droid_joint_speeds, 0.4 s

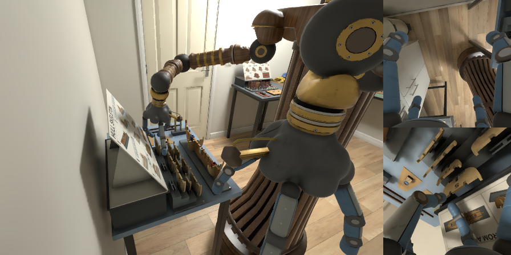R joints 47 77 -94 110 67 -99 61, 656 -240 164, 8 -21 -98, 100 3 8, 12, tips 0 -16 179, 146 0 158, 0 16 179, -146 0 158. L joints 74 94 -81 116 97 -96 170, 581 410 357, 0 0 -100, 60 -80 0, 195, tips 0 110 179, 110 0 179, 0 -110 179, -110 0 179. Torso joints 393. Base. Camera 812 545 645, -36 -80 -49, -92 39 4

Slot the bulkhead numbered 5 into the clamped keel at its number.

[0.00, -0.01, -0.01, -0.01, -0.02, 0.01, 0.03, 0.94, 0.000, 0.000, 0.000, 0.000, 0.000, 0.000, 0.000, 0.000, 0.000, 0.000, 0.000, 0.000, 0.00, 0.00, 0.00, 0.00, 0.00, 0.00, 0.00, 0.00, 0.000, 0.000, 0.000, 0.000, 0.000, 0.000, 0.000, 0.000, 0.000, 0.000, 0.000, 0.000, 0.001, 0.000, 0.000, 0.000]
